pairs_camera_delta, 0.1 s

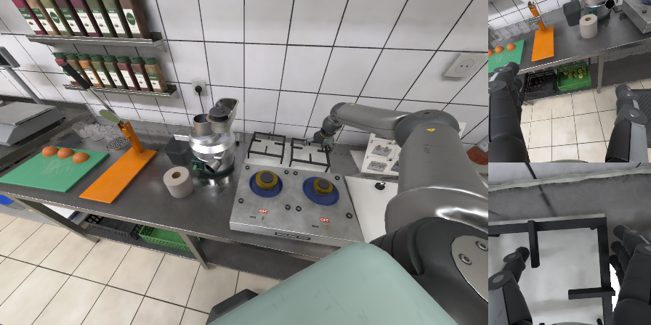R 414 -96 919, 15 30 94, 97 14 -20, 115, tips 0 -67 145, 23 66 147, 0 66 147, -23 65 146. L -528 266 176, 13 -24 96, 90 44 -1, 126, tips 0 76 145, 23 -74 147, 0 -74 147, -23 -74 147. Base. Head -24 45. Camera 1473, 0 -71 -71

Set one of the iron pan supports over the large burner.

R: position x=+1 y=+0 z=+0 rotation rx=+0.0 ry=-0.1 rz=+0.1 grip=-10 thumb thumb_x=+0 thumb_y=+6 thumb_z=+0 index index_x=+0 index_y=-5 index_z=+0 middle middle_x=+0 middle_y=-6 middle_z=+0 ring ring_x=+0 ring_y=-6 ring_z=+0 | L: position x=+0 y=+0 z=+0 | base forward=+0 left=+0 turn_left=+0.0
